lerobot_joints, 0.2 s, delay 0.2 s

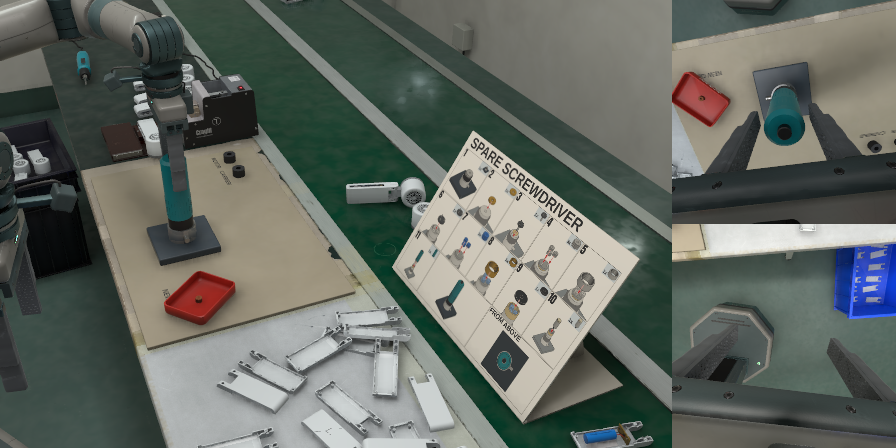R joints 100 64 -76 134 110 -103 73, 408 -309 236, 0 0 -100, 0 -100 0, 128. L joints 94 39 -85 104 94 -96 -104, 596 194 166, 0 0 -100, -20 98 0, 70. Torso joints 598. Base. Camera 651 -1083 897, 16 81 -56, 98 -19 0
{"right_j1.pos": 100.2, "right_j2.pos": 64.0, "right_j3.pos": -75.9, "right_j4.pos": 134.4, "right_j5.pos": 109.8, "right_j6.pos": -103.2, "right_j7.pos": 73.3, "right_grip.pos": 100, "left_j1.pos": 93.7, "left_j2.pos": 39.1, "left_j3.pos": -85.4, "left_j4.pos": 103.7, "left_j5.pos": 94.5, "left_j6.pos": -96.0, "left_j7.pos": -103.7, "left_grip.pos": 54, "t1.pos": 598.2, "forward.pos": 0.0, "left.pos": 0.0, "turn_left.pos": 0.0}

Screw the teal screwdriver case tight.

{"right_j1.pos": 100.2, "right_j2.pos": 64.1, "right_j3.pos": -75.9, "right_j4.pos": 134.5, "right_j5.pos": 109.8, "right_j6.pos": -103.2, "right_j7.pos": 73.3, "right_grip.pos": 100, "left_j1.pos": 98.0, "left_j2.pos": 38.6, "left_j3.pos": -82.9, "left_j4.pos": 102.4, "left_j5.pos": 98.5, "left_j6.pos": -100.1, "left_j7.pos": -102.8, "left_grip.pos": 54, "t1.pos": 598.2, "forward.pos": 0.1, "left.pos": -0.1, "turn_left.pos": 0.0}
